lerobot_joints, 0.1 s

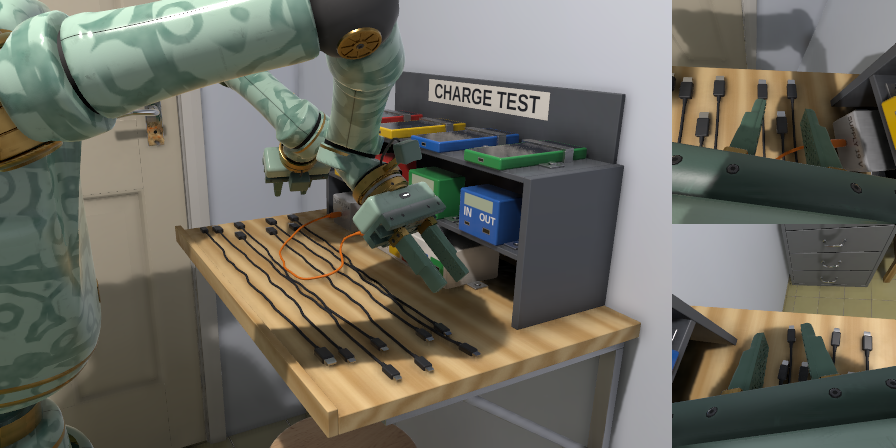R joints 120 26 -134 105 -147 116 111, 526 -306 89, 24 -73 -64, -95 -31 0, 36. L joints 108 10 -118 88 131 -140 27, 527 177 87, 18 74 -65, 97 -23 0, 38. Torso joints 275. Base. Camera 101 -855 372, 43 85 -30, 89 -45 -1
{"right_j1.pos": 120.0, "right_j2.pos": 25.8, "right_j3.pos": -134.2, "right_j4.pos": 104.8, "right_j5.pos": -146.8, "right_j6.pos": 115.6, "right_j7.pos": 110.8, "right_grip.pos": 32, "left_j1.pos": 108.0, "left_j2.pos": 9.5, "left_j3.pos": -117.7, "left_j4.pos": 88.4, "left_j5.pos": 130.6, "left_j6.pos": -139.7, "left_j7.pos": 27.1, "left_grip.pos": 34, "t1.pos": 275.5, "forward.pos": 0.0, "left.pos": 0.0, "turn_left.pos": 0.0}

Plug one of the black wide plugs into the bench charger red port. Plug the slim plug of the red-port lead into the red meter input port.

{"right_j1.pos": 115.6, "right_j2.pos": 24.7, "right_j3.pos": -134.1, "right_j4.pos": 97.0, "right_j5.pos": -145.1, "right_j6.pos": 116.6, "right_j7.pos": 112.3, "right_grip.pos": 32, "left_j1.pos": 104.7, "left_j2.pos": 4.4, "left_j3.pos": -119.7, "left_j4.pos": 75.1, "left_j5.pos": 134.3, "left_j6.pos": -138.4, "left_j7.pos": 28.1, "left_grip.pos": 34, "t1.pos": 275.4, "forward.pos": 0.0, "left.pos": 0.0, "turn_left.pos": 0.0}
